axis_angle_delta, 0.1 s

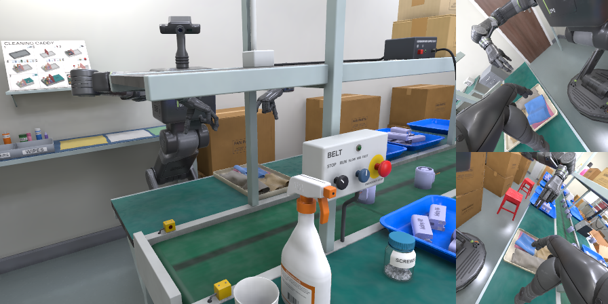R 394 -104 223, -7 2 -100, 13 99 1, 96, tips 15 -12 123, 24 106 124, 7 106 126, -10 41 66, -22 39 59. L 373 228 222, 0 -5 -100, 10 99 -5, 96, tips 15 12 123, 24 -105 125, 6 -106 125, -10 -40 66, -21 -39 60. Base. Camera 1482 -620 461, -83 49 -27, 51 86 -5

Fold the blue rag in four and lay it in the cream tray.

done
